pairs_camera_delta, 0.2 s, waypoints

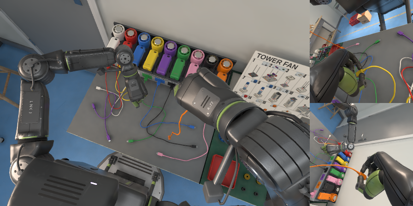R 95 -17 433, 27 -16 95, -84 -52 15, 1, tips 18 35 107, 18 58 108, 7 45 63, -10 43 56, -22 42 51. L -81 -18 887, 8 29 95, -29 -91 30, 2, tips 17 -35 106, 18 -58 107, 7 -45 62, -10 -43 56, -22 -42 51. Base. Camera 951, 1 -32 -95

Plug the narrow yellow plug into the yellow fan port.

R: position x=+0 y=+0 z=+0 rotation rx=+0.0 ry=+0.1 rz=+0.0 grip=-1 thumb thumb_x=+1 thumb_y=+11 thumb_z=-6 index index_x=+2 index_y=-11 index_z=-6 middle middle_x=+0 middle_y=-1 middle_z=+0 ring ring_x=+0 ring_y=+0 ring_z=+0 little little_x=+1 little_y=-1 little_z=+1 | L: position x=+6 y=-22 z=+9 rotation rx=-0.5 ry=-3.4 rz=-14.1 grip=-2 thumb thumb_x=+1 thumb_y=-12 thumb_z=-6 index index_x=+2 index_y=+11 index_z=-6 middle middle_x=+0 middle_y=+0 middle_z=+0 ring ring_x=+0 ring_y=+1 ring_z=+0 little little_x=+1 little_y=+1 little_z=+1 | base forward=+0 left=+0 turn_left=+0.0
